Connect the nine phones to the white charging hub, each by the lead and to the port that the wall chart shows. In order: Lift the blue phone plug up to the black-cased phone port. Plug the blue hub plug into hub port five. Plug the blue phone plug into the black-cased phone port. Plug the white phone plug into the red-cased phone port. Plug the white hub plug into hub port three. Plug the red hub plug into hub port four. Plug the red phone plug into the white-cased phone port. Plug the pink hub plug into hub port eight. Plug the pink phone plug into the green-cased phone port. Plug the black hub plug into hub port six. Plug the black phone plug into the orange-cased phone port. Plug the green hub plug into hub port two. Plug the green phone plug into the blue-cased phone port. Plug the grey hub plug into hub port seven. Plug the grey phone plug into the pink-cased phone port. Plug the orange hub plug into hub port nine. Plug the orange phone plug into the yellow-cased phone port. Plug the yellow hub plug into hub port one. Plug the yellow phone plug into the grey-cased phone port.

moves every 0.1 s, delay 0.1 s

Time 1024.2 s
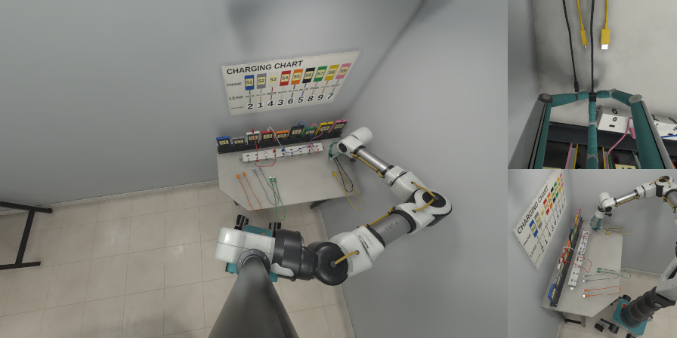C569 R617761374494598517402492517014t500486698i513507699m490506699e639656277

hold
R497496499505500502500
R495493498510501504500
R492489497518501506500i493492496m502499499
R489488498522502508500
R484490503521502508500
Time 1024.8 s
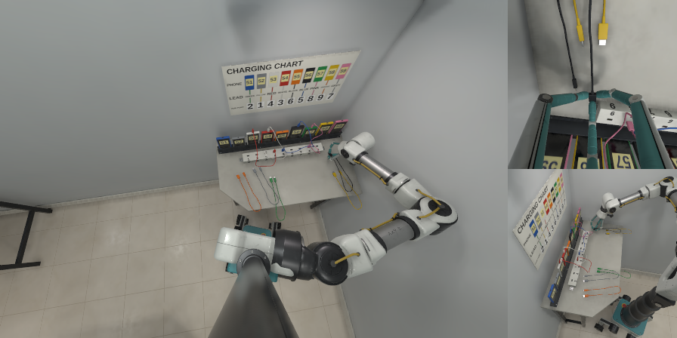C569 R616759374490595529402485516014t500486698i513507699m490506699e641657270

R479493510516501506500t500507498i491491496
R475498516511501504500i492492497m501500500
R474501519507501502500e496505513
R475503518505501502500
R479503516504501501500m501499500
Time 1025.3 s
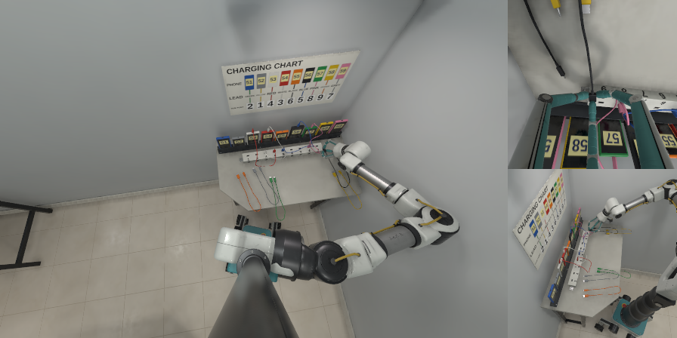C569 R605757382484586548404475514014t500486698i513507699m490506699e643661265

R486505512
R492507507t500505499i492496498m506497498
R496506504
R498504502
Rt500507498i492494497m506496497
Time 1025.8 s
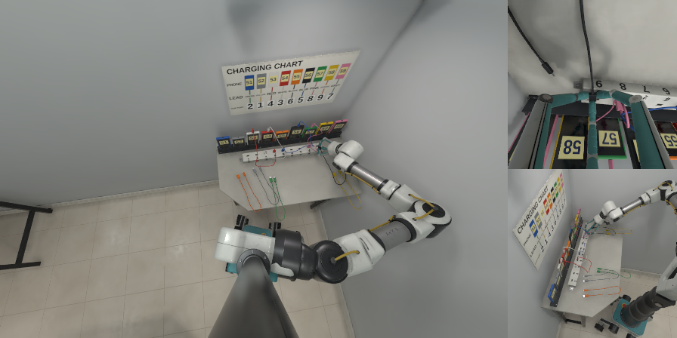C569 R602760386484585550405474514014t500487699i512508699m490506699e642663269

R499502500t500507498i491493496m508495497
Rt500508498i489492496
Rt500508498m508495497
R498501499i489491496
Rt500508498
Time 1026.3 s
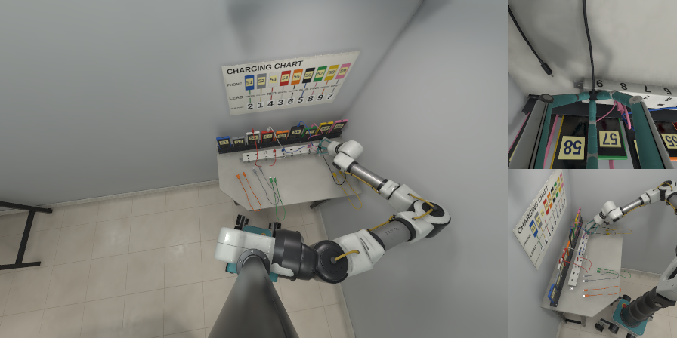C569 R602760386484585550405474514011t500488698i511509699m492505698e642663269

hold
R499499499
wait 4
Rt500505498i492492496m505497497
Rt500499500i499496499m498501500
Rt500493501i505500500m492504501
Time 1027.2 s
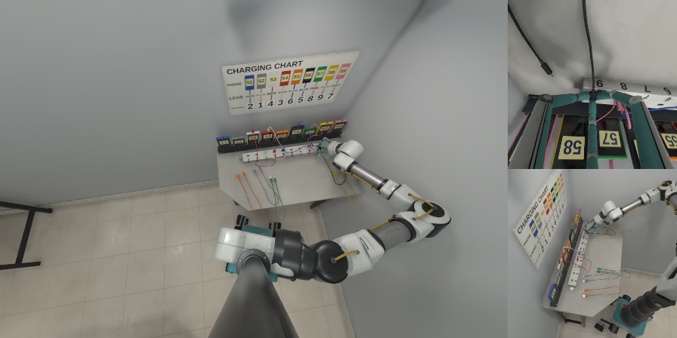C569 R602760386484585550405474514012t500487698i511509699m492505698e642663269

Rt500492501i506501500m491505502
Rt500492501i506501500
R499500499i505501501
R499500498t500494502
R499499496500500500500t500494502i504500501
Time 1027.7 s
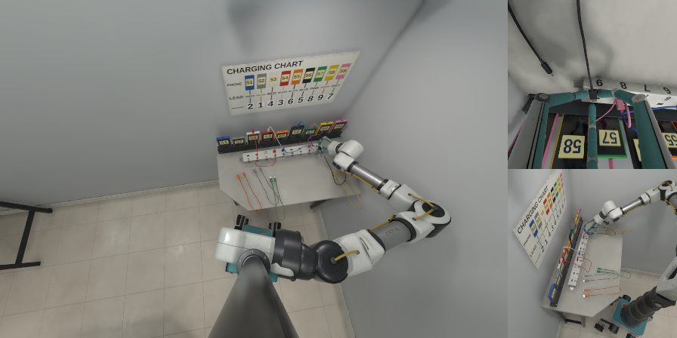C569 R602759386484585550404474514025t500482699i516510699m483510700e642663269

R501499492503500501500
R502499489507500503500
R504500485512500504500
R504500484515500505500
R503500483516500505500i498500500
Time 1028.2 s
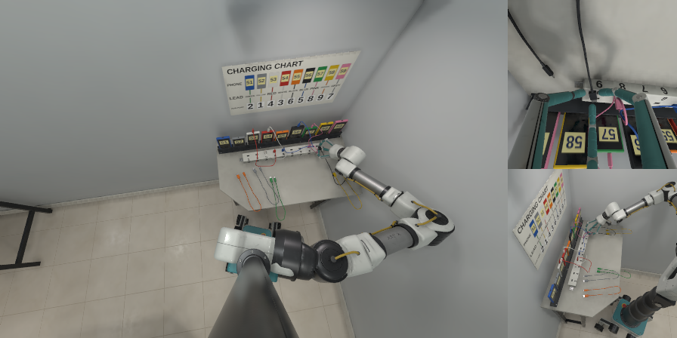C569 R603759383482580558405470512030t500477700i520510700m483510700e644664263

R502499485516500505500t500502499
R500499488512499504500t500504499
Ri499500500
R499498498
hold
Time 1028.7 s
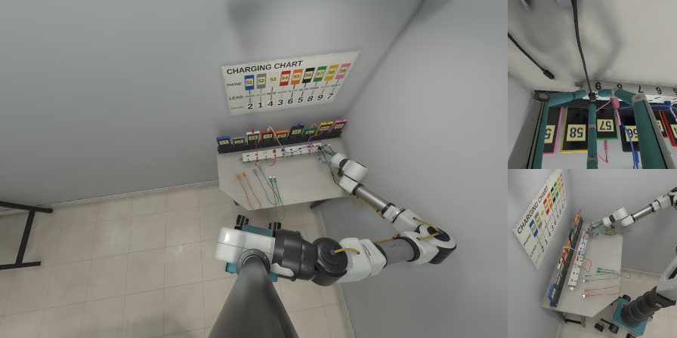C569 R604758380477567571407463505027t500480699i517510700m483510700e645670250

hold
R500500498502499501500t500502500i498499500m502499500
R501502498503498501500t500505500i496498500m505497500
R502504498505497502500t500505500i496498500
R502504498507495502500t500505499i494497498m506496498
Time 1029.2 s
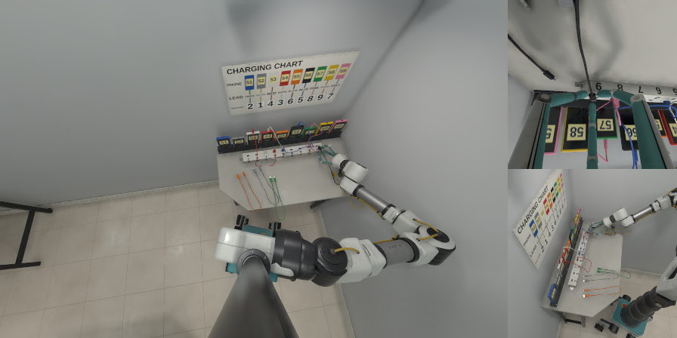C569 R604759380476565572407462503020t500484699i515508700m486508700e645671249

R502505497507495503500t500515494i481489492m518489492
R502506496507495502500t500500501i500500501m499500500
R502506497505497502500t500495502m494504503
R500506499503498501500
R499504500
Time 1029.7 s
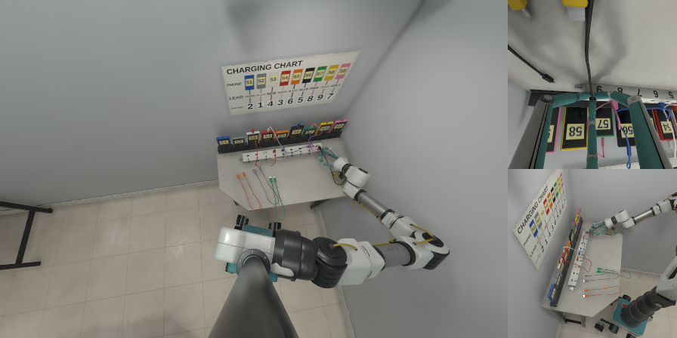C569 R605761379469558575409459494013t500487699i511506700m489506699e644677245

R498503501
hold
hold
R499499499
hold
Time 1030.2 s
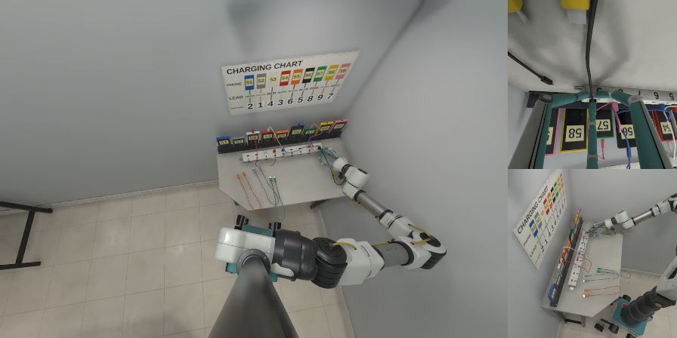C569 R605762379468557576409459493015t500486699i512507700m488507700e644679245

hold
Rt500504500i495497500m504497500
hold
Rt500504500i495497499m500500499
Rt500504500i495497499m500500499
Rt500504500i495497499
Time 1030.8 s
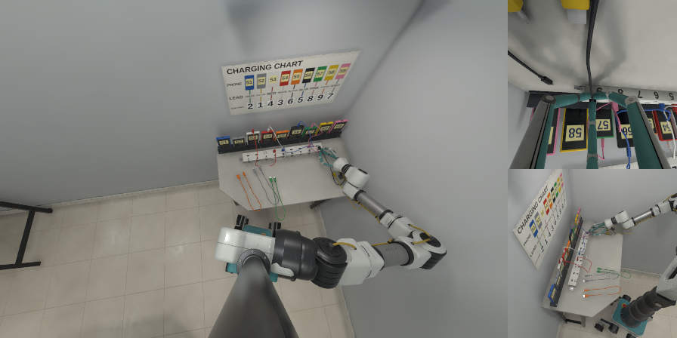C569 R605762379468557576409459493008t500491699i507504700m488507700e644679245

Rt500504500i496498500
Rt500505500i496497500
Rt500506500i495497500
Rt500507499i494496499
Rt500505499i497497498
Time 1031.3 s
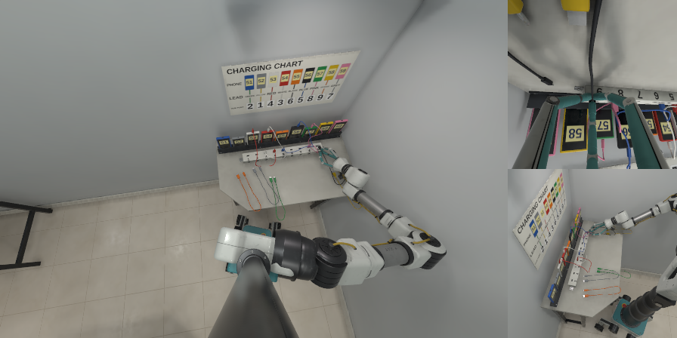C569 R605762379468557575409459493005t500494701i505505701m488507699e644679245

Rt500508497i491493496m507496498
Rt500511495i486489493m512493496
Rt500512494i484488492m512493495
Rt500512495
hold
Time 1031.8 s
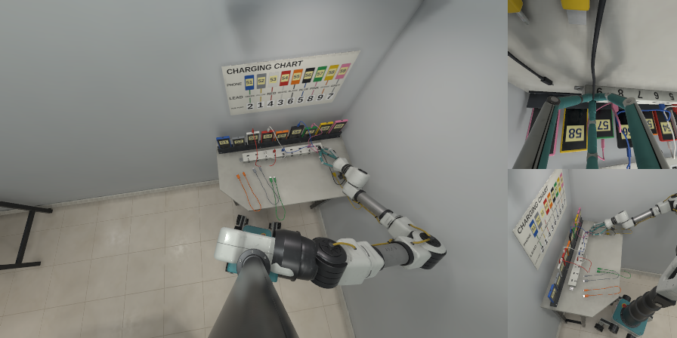C569 R605762379468557576409459493001t500496700i504505701m491505699e644679245

hold
R499498499
R499495498
R498492498499500499500
R498490497496500498500
R498489497494500497500
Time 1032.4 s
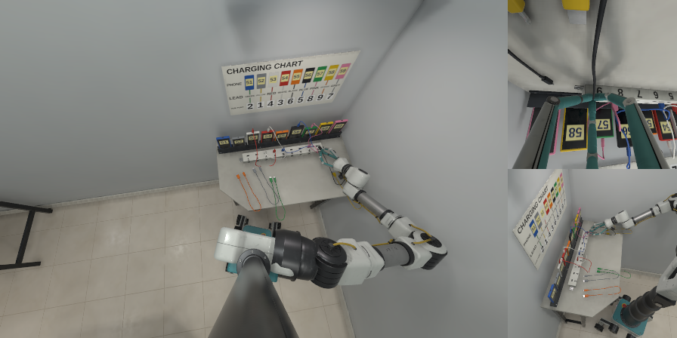C569 R605761379469558575409459493000t500496700i504505701m492504698e644676246

R499490497492500497500
R499491495491500496500
R500491495490500496500e502467516
R500491495490500495500
R498492495489500495500
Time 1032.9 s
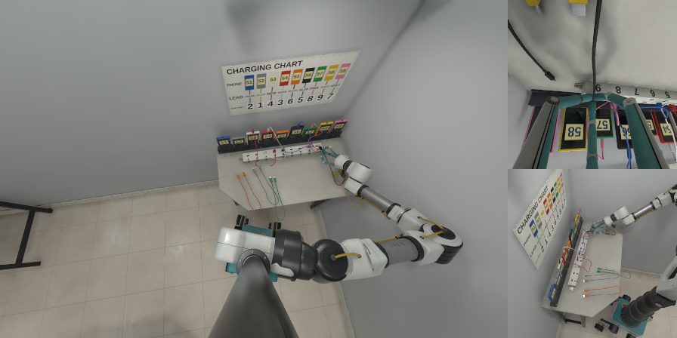C569 R605758378471567569407463498000t500496700i504505701m492504698e646664251

R498490495487500494500e499474514
R498489495485500494500e498478515
R497490494487500495500
hold
hold
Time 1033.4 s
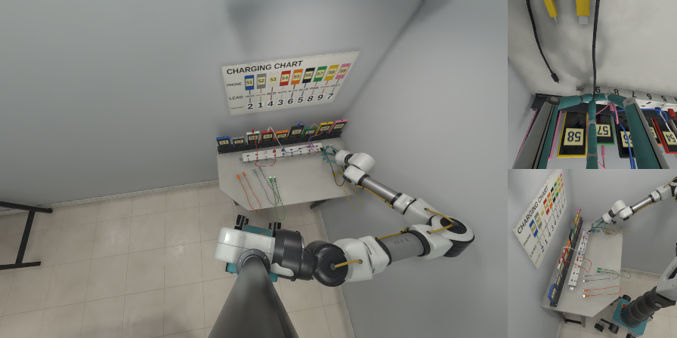C569 R606755374477581554405470504000t500496700i504505701m492504698e645654256

R499498499499500499500
hold
hold
hold
R495495491496502499500
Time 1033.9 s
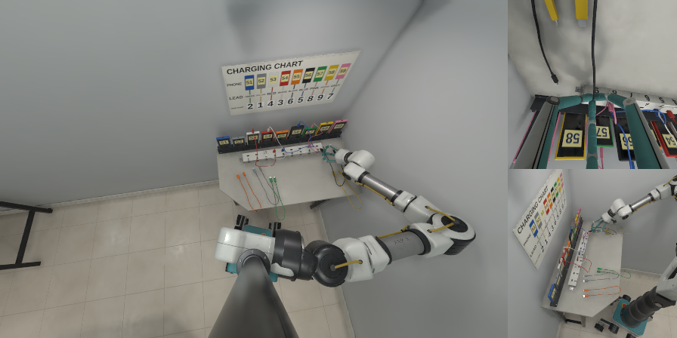C569 R606755374478582553404471504000t500496700i504505701m492504698e645654257

R491492482493503497500e501503491
R487487471488505496500e502505488
R484486464486507495500e502504489
R480486465485507495500
R474488468485507494500
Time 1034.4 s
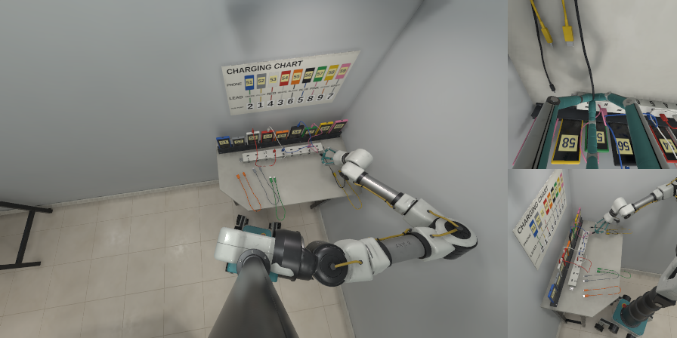C569 R602752364485589542404477514000t500496700i504505701m492504698e646655254

R463491473484506495500
R454494476483506495500
R448496481483506496500
R446498487484505496500
R447500496487505497500e477490557
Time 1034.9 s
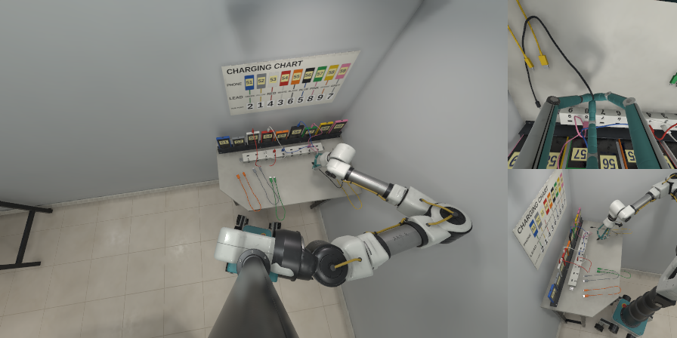C569 R586749352495598522405489528000t500496700i504505701m492504698e643652264

R448501505490505498500e474491557
R453503512492505498500
R458503517493505499500
R469505522494503499500
R480505526
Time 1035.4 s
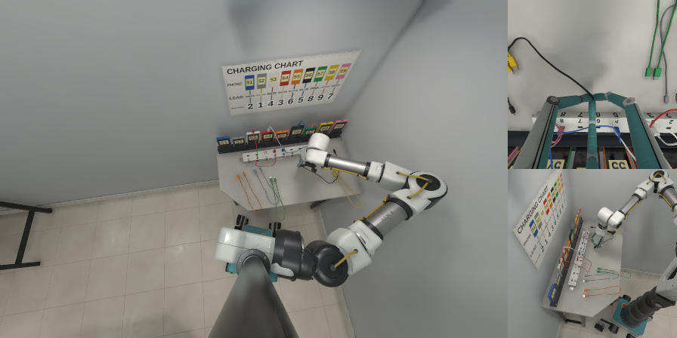C569 R567751354499600507407496536000t500496700i504505701m492504698e633648289

R488505529497500500500
R492505528498500500500
R493504525497500500500
R494502521e486501516
R496499516502500500500e492498508
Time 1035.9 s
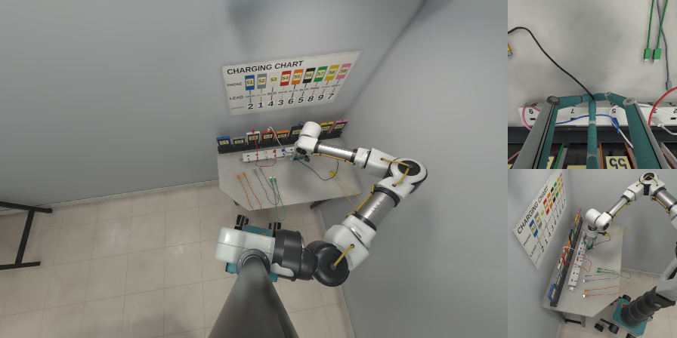C569 R562754365499600502407499536000t500496700i504505701m492504698e623649301

R498497511506500500500e502499500
R498496507512500501500e511502489
R499496505516500502500
R499497503520500503500
R499498501522500503500
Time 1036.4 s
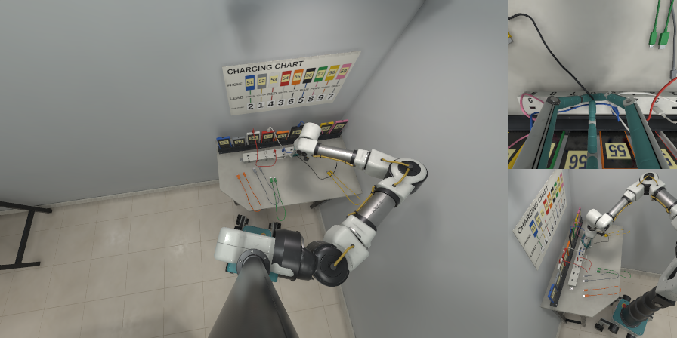C569 R562753372498598518407491536000t500496700i504505701m492504698e626650298

R498499499521500504500
R498498498517500503500
R498492500506500501500
R498485503494500499500
R497479508484503498500
